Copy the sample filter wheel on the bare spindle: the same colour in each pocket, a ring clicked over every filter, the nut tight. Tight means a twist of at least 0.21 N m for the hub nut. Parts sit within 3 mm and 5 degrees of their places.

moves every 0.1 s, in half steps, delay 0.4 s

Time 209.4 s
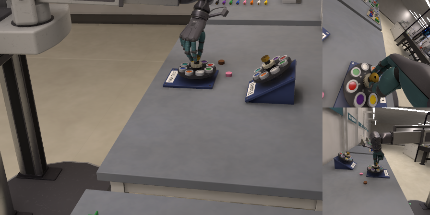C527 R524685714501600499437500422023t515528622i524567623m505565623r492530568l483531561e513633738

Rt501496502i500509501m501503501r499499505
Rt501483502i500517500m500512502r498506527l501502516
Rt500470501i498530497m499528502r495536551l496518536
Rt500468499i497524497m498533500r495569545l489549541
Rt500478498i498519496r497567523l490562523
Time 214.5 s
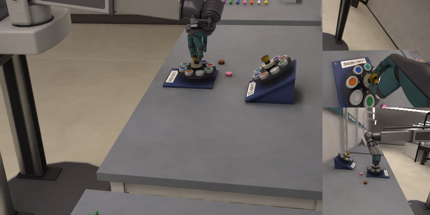C527 R524684714500600500463500593027t515525622i521567623m504566622r488562620l472563607e514633696

Rt501509498i500496499m500499499
Rt501507498r500503500
Ri500495500
R499498498500522500500t501508498i500494499m500497499
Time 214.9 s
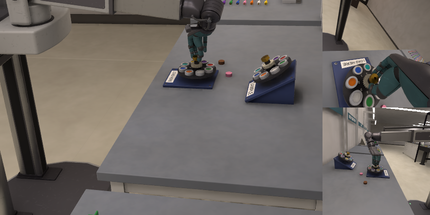C527 R524684714500600500463500593026t515525622i521567623m504564623r488556620l473561607e514633696

R499500498498566501500
R501500497498602501500t501510498i500493498m500496499r500499500l500499500
R501500497499616498500t502511498
R501500497499618498500t502512497i499492498
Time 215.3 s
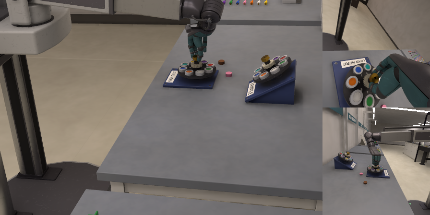C527 R524684714500600500463500593024t515527621i521566623m504565622r488560619l473562607e514633696

R499500496499618498500t502513497i499492499m500496499
R499500496499618498500
R499500498499618498500i499490498
R499500498497614497500t502511497
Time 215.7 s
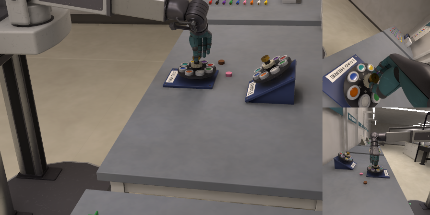C527 R524685714499600499524501597022t514527621i522566623m504564622r488560619l473561607e498632694

R499500498497608497500
R499500498497604499500
R499500498497602499500
R499500498497600499500
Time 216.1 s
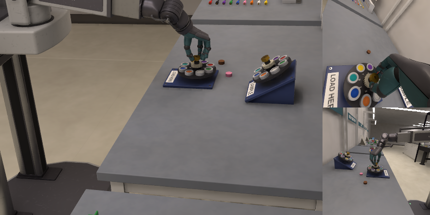C527 R524684713498600501589501545022t515529622i521567623m504564623r488559619l473561607e478631705

R499500498497606499500
R501500497496614499500
R501500497496616501500
R499500498496618501500
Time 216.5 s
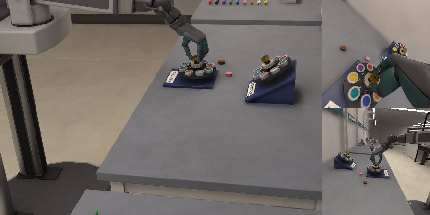C527 R524685713499600501596502471022t515529622i521567623m504564623r488559619l473561607e472631722

R499500498496618501500
R499500498496618501500
R499500498499618503500t500512496
R499500498499614503500
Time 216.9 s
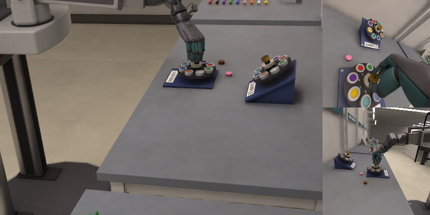C527 R523685713500600501546501411022t516528622i521566623m504563623r488559619l473561607e483632736

R501498497499580503500
hold
hold
R497498499501500502500
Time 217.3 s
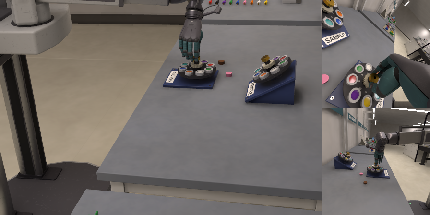C527 R523685714501600500463501407022t516528622i521566623m504563623r488559619l473561607e505632740

Rt501511497i500493499m501497499
R499500498t500505499i500497500m500499500
Rt499500500i500501500m500501500
R499500498500498500500t500499500r500501500l500501500
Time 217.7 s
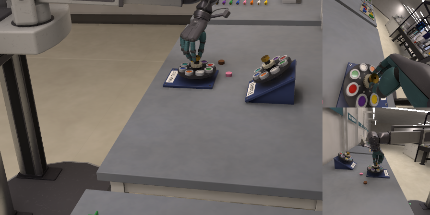C527 R524685714500600499433500426022t514527622i521566623m504563623r488559619l473561607e514633737

Ri500502500m500501500r500502500l500502500
R499500498500496500500t500499500i500503500m500502500
R501500497500490500500t500498500i500503500m500503500r500503500l500503500
R501500497502458499500t500495500i500504500m500507500r500507500l500507500
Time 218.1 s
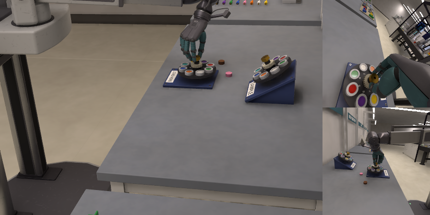C527 R523685714500600500433500426024t514526622i521566623m504563623r488559619l473561607e515633737

R501500497503416501500m500507500r500509500l500508500
R499498498500390500500t501499500r500509500l500507500
R499498498500384500500
R499500498500384500500
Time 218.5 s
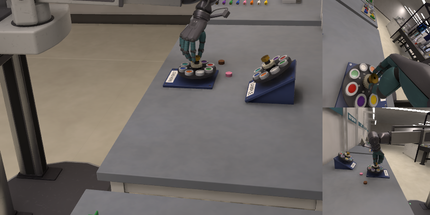C527 R523685714500600500436500423028t514524622i521569624m504566623r488562619l473563607e514633738

R501500496501384497500
R501500497501384497500
R499500498501384497500
R499500498501388497500
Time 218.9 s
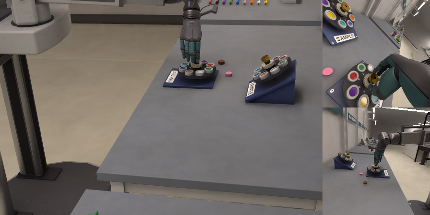C527 R523685713499600501501501400036t515522622i521572623m504572623r488572619l473572607e495632741

R501498496501392497500
R502498495503396497500
R503498497504396499500
R503500497504394499500
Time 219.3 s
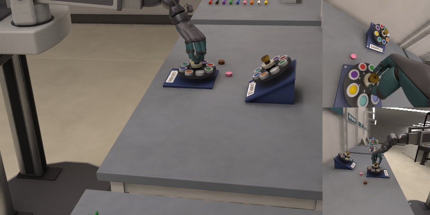C527 R524685714498600500575501434035t515522622i521572623m504573623r488573619l473572607e477631731

R504500499504388499500
R504498499504384499500
R504498499504384501500
R502500499504384501500
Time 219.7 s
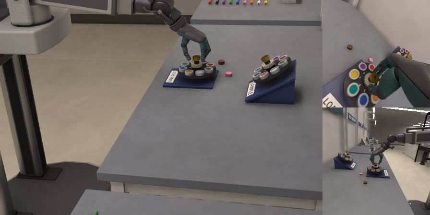C527 R523685713499600499600501506035t515522622i521572623m504573623r488573619l473572607e473631714

R501500497503384501500
R501500497503384501500
R502500499501384504500
R502500499501404504500
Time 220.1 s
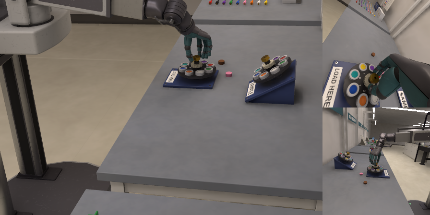C527 R524684714500600499564501577035t515522622i521572623m504573623r488573619l473572607e486632699

R502498499501450504500
hold
R502500499501498502500
R502500499
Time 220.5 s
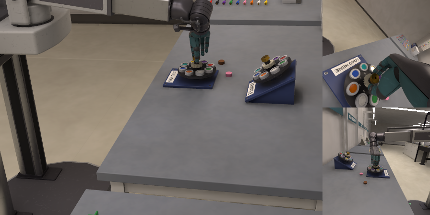C527 R524685714501600499485501599035t515522622i521572623m504573623r488573619l473572607e508632695

hold
Rt500504500i500492499m500497500r500498500l500494500
Rt500506500i500491499m500495500r500496500l500493500
Rt500506500i500492499r500496500l500493500
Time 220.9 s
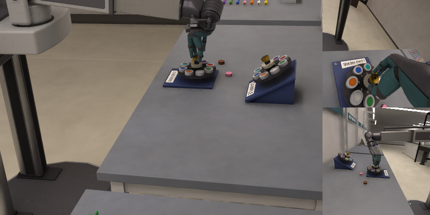C527 R524684714500600500463500593035t515522622i521572623m504573623r488573619l473572607e514632696

Rt500505500i500499500m500495500r500496500l500495500
Rt500500499i500501500m500495500r500496500
Rm500495500r500496500l500496500
Rm500495500r500496500
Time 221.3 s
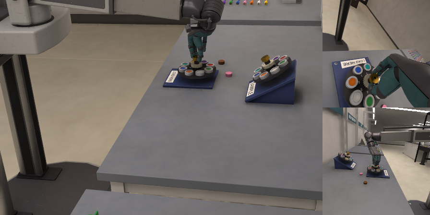C527 R524684714500600500463500593028t515525622i521567623m504570623r488571619l473568608e514633696

Rt500504500i500498500m500500499r500495500l500499500
Rt501509498i500496499m500499499l500501500
Rm500500499
R499500498500522500500m500498499
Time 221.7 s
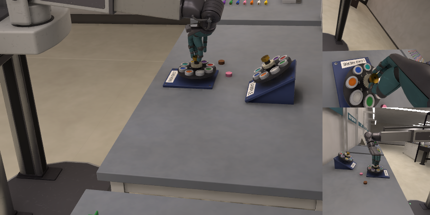C527 R524684714500600500463500593025t515526622i521567623m504564623r488565619l473562608e514632696

R500500500499566498500t500508498i499495499
R500500500499600498500t501509498m501497499
R499500498500614500500t501510497i499494499
R501500497500618500500t502512497i500493499m500496499
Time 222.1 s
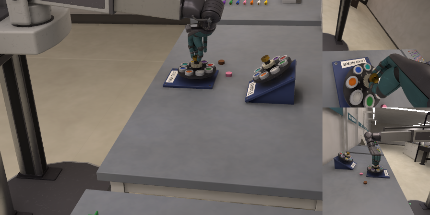C527 R524684714500600500465500593023t515527622i521566623m504565623r488561619l473562608e514633696

R501500497499618498500t503513496m500496499
R499500498499618498500
R499500498499618498500
R499500498497616497500
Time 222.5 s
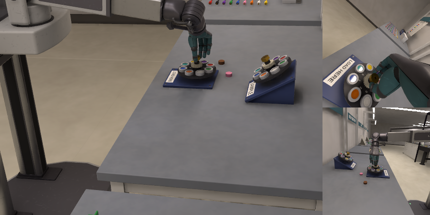C527 R524685714499600500534501594023t514528622i521566623m504564622r488561619l473562608e498632694

R499500498497608497500
R499500498497602499500
R500500500497602499500t502511497i499491498
R500500500497602499500
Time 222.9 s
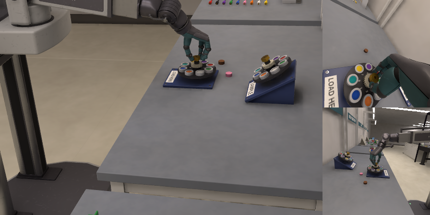C527 R524685713498600501593501536022t515529621i522566623m504564623r488561619l473562608e478632705

R501500497497606499500
R501498497496614499500
R501498497496616501500
R501500497496618501500
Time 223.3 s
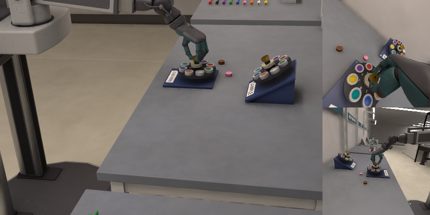C527 R523685713499600501593501462022t515529621i522567623m504564623r488561619l473562608e472631722

R501500497498618501500
R500498500498618501500
R499498498499618503500
R501500497499616504500
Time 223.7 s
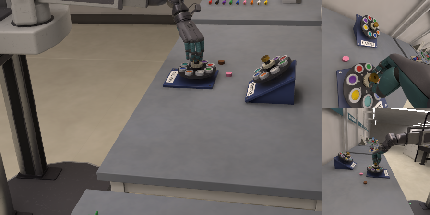C527 R523685714500600501536501407022t516528622i522566623m504564623r488561619l473562608e483632736

R501498497499580504500
R499498498499534503500
Rt501510497i499493499
Rt501509498i499494499m500498499
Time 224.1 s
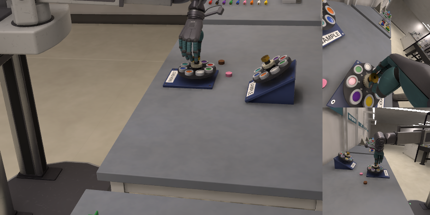C527 R523685714501600500453501412022t516528622i522566623m504563623r488561619l473562608e505632740

Rt501508498i499495499
Rt500504499i500498499m500499499
Rt500501500i500501500m500501500
R499500498500498500500t500499500r500501500l500501500
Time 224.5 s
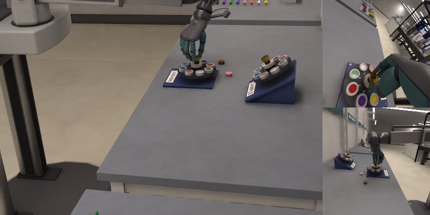C527 R523685714500600500433500426022t516528622i522566623m504563623r488561619l473562608e514633737

R499500498500496500500i500501500m500501500r500502500l500502500
R501500497500496500500i500501500m500502500
R501500497500492500500t500498499i500502500m500503500r500503500l500503500
R501500497501458502500t500495499i500505500m500507500r500507500l500507500
R501500497503416501500t500496500r500510500l500509500
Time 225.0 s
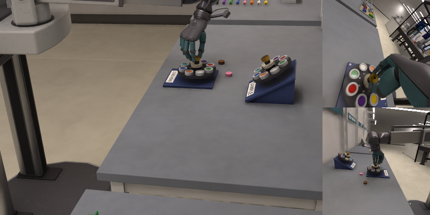C527 R523685714500600500433500426025t516526622i522567623m504564622r488561619l473562608e514633737

R499500498502390499500t500498501l500506500
R499498496499384498500m500502501
R499498496499382498500t500501500i499500500l500502500
R501500497500384500500
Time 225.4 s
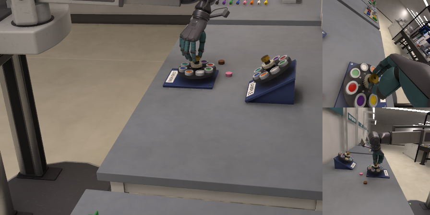C527 R524685714500600500444500417030t515524621i522570623m504568622r488565619l473566608e511633739

R501500497502384499500
R499500498501384497500l500501500
R499500498501390497500l500501500
R501500497503396497500
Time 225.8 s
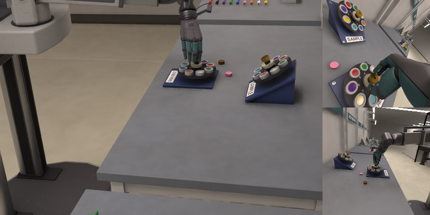C527 R524685713499600500522501402036t515522622i521573623m504572623r488573619l472573608e490632739

R503498497503398497500
R502498495503396497500
R502500495504392499500
R503500497504390499500
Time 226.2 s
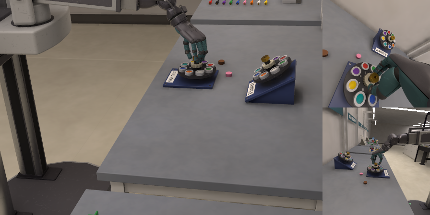C527 R523685714498600500587501450035t515522622i521572623m504572623r488573619l472575608e474631727

R504498499504386499500
R504498499504384501500
R502500499503384501500
R502500499503384501500
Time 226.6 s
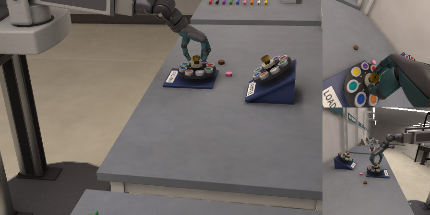C527 R523685713499600499597501523035t515522622i521572623m504572623r488573619l472575608e474632710

R502500499503384501500
R502500499503382503500
R502498499501400504500
R502498499501444504500
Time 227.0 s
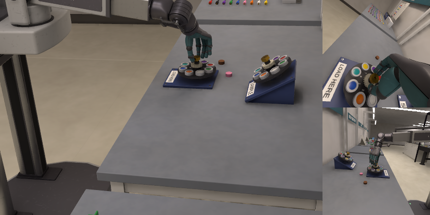C527 R524685714500600499548501588035t515522622i521572623m504572623r488573619l472575608e490632697

hold
hold
Rt500501500i500499500m500498500l500499500
Rt500504500i500495500m500494500r500496500l500496500
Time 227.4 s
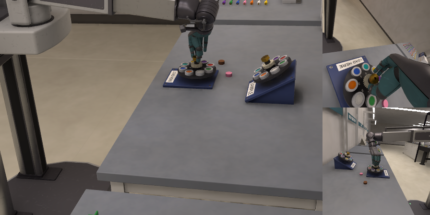C527 R524685714501600500470501595035t515522622i521572623m504572623r488573619l472575608e512632696

Rt500505500l500495500
Ri500495500m500494500r500496500l500494500
Rt499499500i500495500m500494500r500496500l500494500
Ri500495500m500494500r500496500l500495500
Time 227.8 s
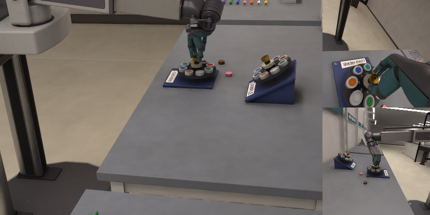C527 R524685714500600500463500593034t516523622i521572623m504571623r488573619l472574608e514633697

Ri500499500m500494500r500496500l500495500
R501500497t500506499i500497499m500498499r500494500l500494500
Rt501511498i500494499m501498498r500493500
Rt501513497i500493499m501497498
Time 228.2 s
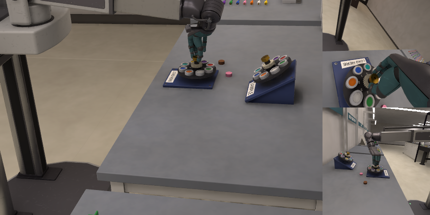C527 R524684714500600500463500593025t515525622i521566623m504564624r488567619l472567608e514633696

R501500497500502500500t501509498
R501500497500538500500
R501500497499584498500m500495498
R501500497499610498500t501510497i499492498
